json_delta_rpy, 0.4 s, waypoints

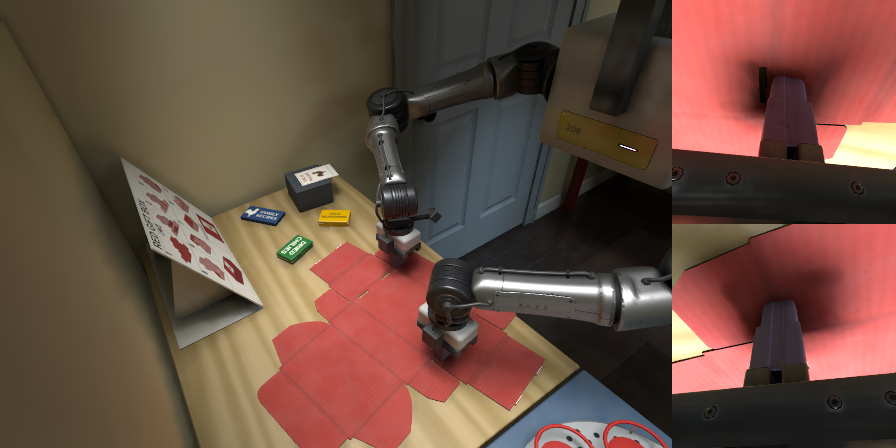R 542 -147 15, 1 0 -100, -11 99 0, 0. L 624 99 15, 1 0 -100, -11 99 0, 0. Base. Camera 974 414 694, -35 -70 -62, -85 52 -10

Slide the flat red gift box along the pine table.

{"right": {"position": {"x": -51.9, "y": 4.5, "z": -5.0}, "rotation": {"roll": 0.3, "pitch": 0.9, "yaw": -6.2}}, "left": {"position": {"x": -25.1, "y": -5.8, "z": -5.0}, "rotation": {"roll": 0.0, "pitch": 0.1, "yaw": -6.4}, "grip": 0.01}, "base": {"forward": 0.0, "left": 0.2, "turn_left": 0.0}}
